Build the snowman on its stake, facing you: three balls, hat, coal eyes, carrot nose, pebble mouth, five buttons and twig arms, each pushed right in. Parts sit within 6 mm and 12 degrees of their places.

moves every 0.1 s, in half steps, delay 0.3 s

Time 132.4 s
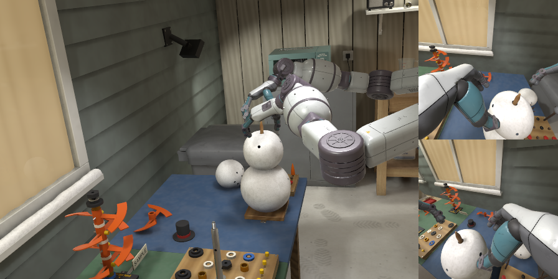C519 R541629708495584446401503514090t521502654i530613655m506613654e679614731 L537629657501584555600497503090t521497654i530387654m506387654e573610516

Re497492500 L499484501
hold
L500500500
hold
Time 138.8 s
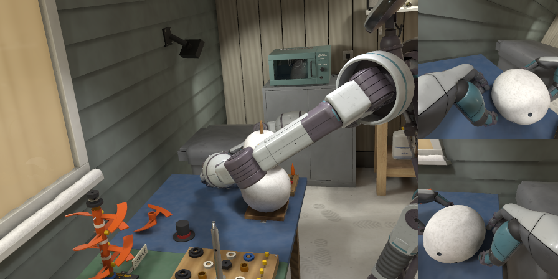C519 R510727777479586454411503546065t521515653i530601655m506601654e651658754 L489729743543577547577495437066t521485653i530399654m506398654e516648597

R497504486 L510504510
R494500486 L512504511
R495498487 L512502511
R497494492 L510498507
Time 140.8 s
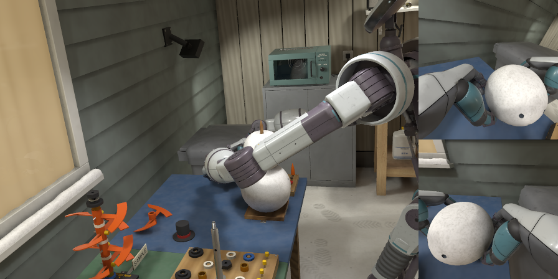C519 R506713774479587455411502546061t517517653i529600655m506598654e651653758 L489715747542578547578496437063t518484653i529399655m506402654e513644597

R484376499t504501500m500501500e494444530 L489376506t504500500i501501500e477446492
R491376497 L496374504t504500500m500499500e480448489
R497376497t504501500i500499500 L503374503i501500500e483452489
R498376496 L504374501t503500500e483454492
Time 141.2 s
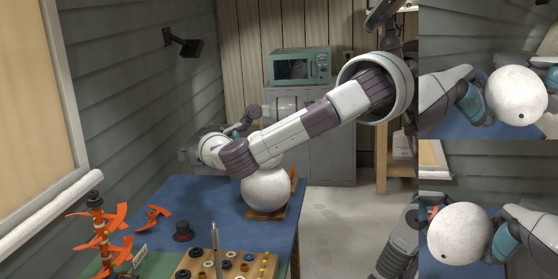C519 R501691775479587455412502547062t517516653i529599655m506597654e649643762 L485693748542578547578496437066t518486653i530398655m506401654e509634595

R498374496t504501500 L501374501e484452493
R498376496 L501376501i500501500e486454498
R497374497 L501374501t504498501e487452499
R497374497 L503374500t504496501i500502500e489454503
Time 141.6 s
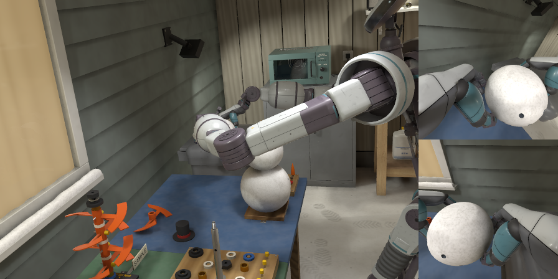C519 R501667775479587455412502547063t517515653i529599655m506598654e649633768 L485669748542578547578496437068t518487653i530397655m506400654e506625593

R500374497 L504374501i500503500m500501500e489454506
R500374497 L504374501t504494500i500504500e489454509
R498378496 L503376500t503493500i500505500m500502500e490454510
R498376496 L503374500e490454513
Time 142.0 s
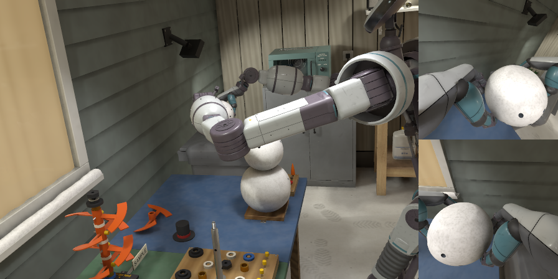C519 R501643775479587455412502547064t517514653i529599655m506598654e647622771 L484645748542578547578496437068t518487653i529397655m506400654e504616593

R498384496 L503382500t503496500i501504500e493456516
R500400494 L504400501t503498500i501502500m500499500e493462516
R498430496 L504430501t503499500
R498464496 L504464501t503499500i500501500
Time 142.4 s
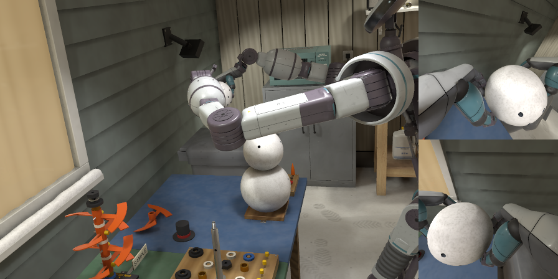C519 R501620775479587455412502547064t517514653i529599655m506598654e644610772 L484622748542577547578496437065t518485653i529398655m506402654e502608595

L503488503t503500500m500499500
hold
Li501500500
R500494497 Lt504500500 B499500500
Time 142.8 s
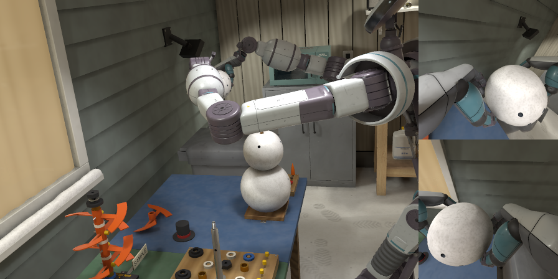C519 R501612774479587455411503546064t517514653i529599655m506598654e643606773 L484614748542578547578495437066t518486653i529398655m506401654e501604596

B492499504
Lt504498500i501502500 B479498511
Lt503496500 B464496520
L511484488t503495500i500504500m500501500 B451494527
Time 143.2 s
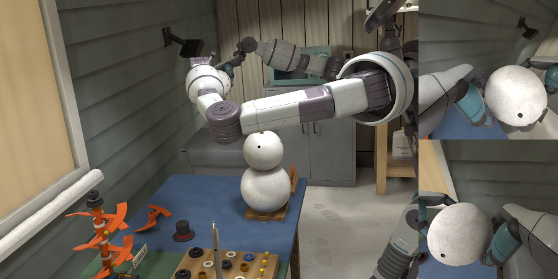C519 R501612774479587455411503546064t517514653i529599655m506598654e643605772 L484614748542578547578495437069t518487653i529397655m506400654e502604595

B441492531
B436492533
Lt502497501i501503500 B437492533
Lm500499500 B442493531
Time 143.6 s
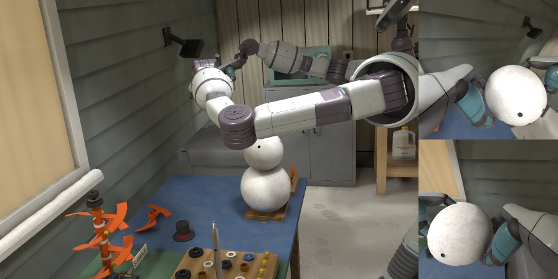C519 R504612751482587453408503540064t517514653i529600655m506598654e647605758 L490614723539577550582495443068t519487653i529397655m506401654e518604573

Lt502498500i501502500 B452494526
Lt504497500 B464496520
Lt504495500i500504500m500501500 B479497512
Lt504494500
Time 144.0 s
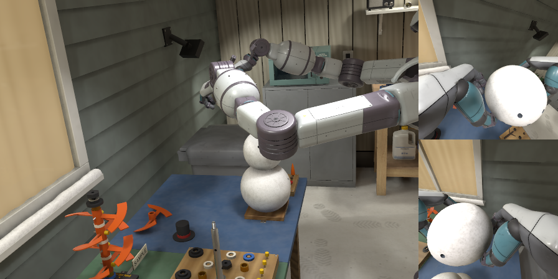C519 R514611720486587453405502532064t517514653i529599655m506598654e654606741 L502613691534577553587496450068t518487653i529397655m506401654e542604545

hold
Lt504495500i501504500
Lt504497500
Li501503500
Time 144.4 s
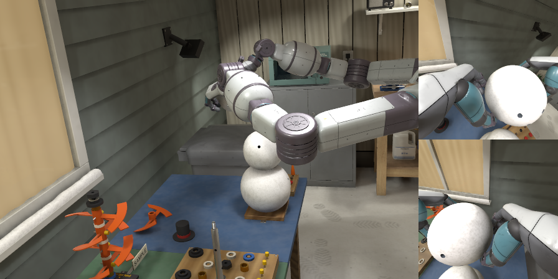C519 R516611713487587452405502530064t517514653i529599655m506598654e656605737 L504613684533577554588496452067t518486653i529397655m506401654e548604538

Lt503498500
R505490491 Lt503499500i501502500m500499500
hold
hold
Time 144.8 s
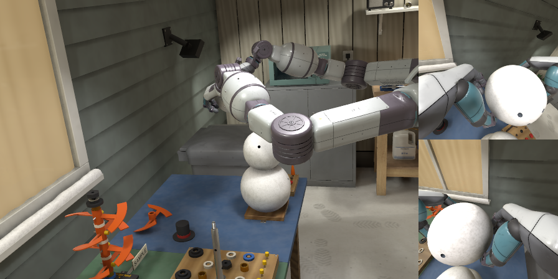C519 R515612714487587452405502530064t517514653i529599655m506598654e655605737 L504614685533577554588495452067t518486653i529397655m506401654e547604539

hold
R519500482500496500500 L526498487500498500500
R543500466500494500500 L554500469500494500500
R565506451500490500500 L578504452501490501500
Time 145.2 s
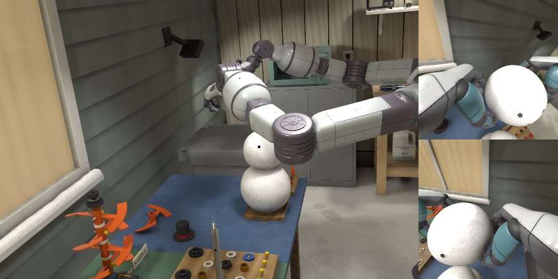C519 R515612714487587452405503530064t517514653i529599655m506598654e655606737 L503614685533578554588495452068t518487653i529397655m506401654e547604539

R573506446497490500500 L589506447503490500500t503498501
R573510446497488500500 L590510445501490499500e523494423
R568512449499488499500 L586512449500490497500
R557510455499488499500e536514520 L572510458499492499500t503495500i500503500m500501500
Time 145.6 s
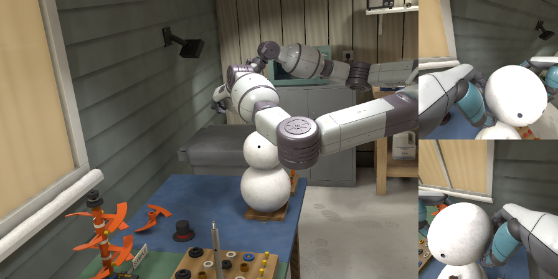C519 R526614707490587452403502525065t517514653i529600655m506598654e663611742 L516616677529577556591496458068t518487653i530397655m506400654e550605527

R547508462499492499500 L558506467500494500500t504493500i500505500m500502500
R528502477 L535502481
R511498488499498499500 L517498494
Lt504495500i501504500
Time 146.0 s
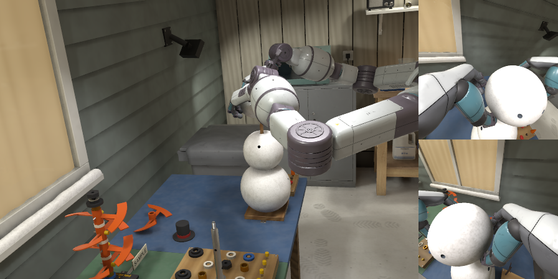C519 R538617698493587451402502518065t517514653i529600655m506598654e671615746 L530618668526577558593496464067t518486653i529397655m506401654e554604515

Lt504497500i501503500m500499500
Lt504498500
R503498497499500499500 L504498504500500497500t504499500i501502500
R503506500497500494500 L506504505498500493500
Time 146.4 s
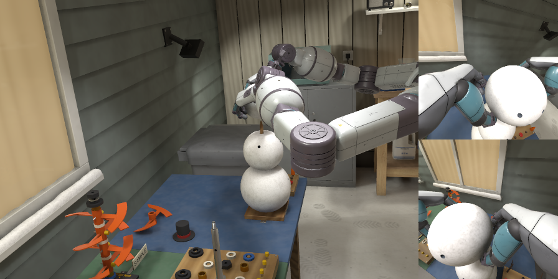C519 R539617697494587451402503517065t517514653i529600655m506598654e672615746 L531619667526577558593496464066t518486653i529398655m506402654e555604514

R502518504497500492500i501499500 L506516508497500492500m500499500
R497528506t505502500i501501500m500502500 L503528511i500501500m500498500
R496534504499498499500t504501500i501502500m500503500 L502534510t503499500m500497500
R497534500m500504500 L503532506500498500500
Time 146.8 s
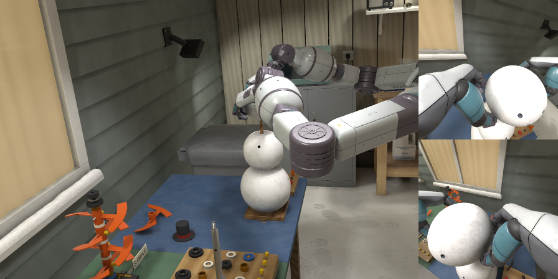C519 R540619698496586450402506517065t517514653i529600655m506598654e671616746 L532620668528577557593492464067t518487653i530398655m506401654e554605515

R497532497500492500500t505501501 L507530501501492501500t504499500
R493534496500486500500t506502501 L514534500501486501500i501502500e504508496
R490540496500482500500t507502501 L516540498501482501500t505498501
R487542496500480500500t508503500 L516542498500480500500t506498501
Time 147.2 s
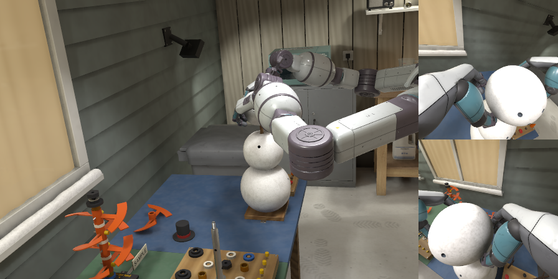C519 R539626699498586449401507515069t517513653i530602655m506601654e671619745 L532628669528577557594491466069t518487653i529397655m506399654e554608515

R490534496500484500500t506502500 L514534500500484500500i501503500
R493516496t504505500i500497500m500498500 L509514503500490500500t505498500i501501500
Rt503509500i500495500m500497500 Lt503495500i501503500m500501500
Lt503491500i500505500m500503500
